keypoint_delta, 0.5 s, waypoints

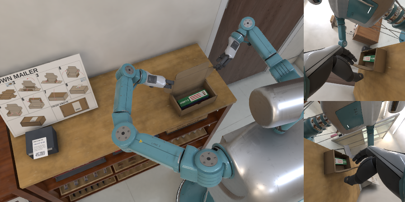R 365 996 801, -52 85 -12, -28 -30 -91, 60, tips 15 9 125, 21 84 126, 4 84 126. L 85 995 661, 37 85 38, -92 30 23, 44, tips 15 -17 124, 21 -76 125, 4 -76 125. Base. Camera 1964, 3 87 50, 100 -3 0

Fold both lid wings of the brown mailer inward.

R463512478496495485504504512t500507500i500493500m500493500 L539512516503499500495502501t500500500i500500500m500500500 B500500500
